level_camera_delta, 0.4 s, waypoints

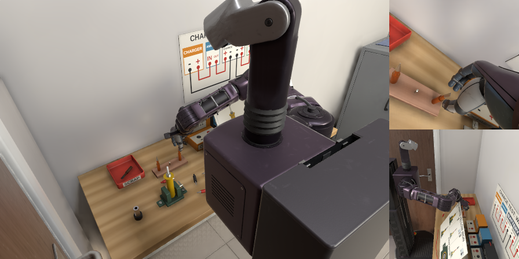R -97 611 756, 0 100 0, -44 0 90, 25, tips 13 21 105, 20 58 105, 6 57 105, -8 33 56, -18 33 50. Base. Camera 697, -3 58 82, 100 6 0

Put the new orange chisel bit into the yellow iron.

R501537499500500500487t500507500i500492500m500492500r500500500l500500500 B500500500
